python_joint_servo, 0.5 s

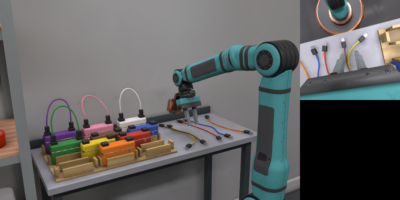R joints 15 -5 116 2 92 5, 485 -101 95, -36 13 -92, 33 94 1, 30. Base. Camera -441 1145 645, 67 -69 -27, -72 -69 -3
arm.servo_j([0.254, -0.092, 2.027, 0.039, 1.599, 0.079])
arm.gripper.move(0.030)
base.move(0.000, 0.000, 0.000)

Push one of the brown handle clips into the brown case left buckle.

arm.servo_j([0.302, -0.068, 2.075, 0.011, 1.609, 0.042])
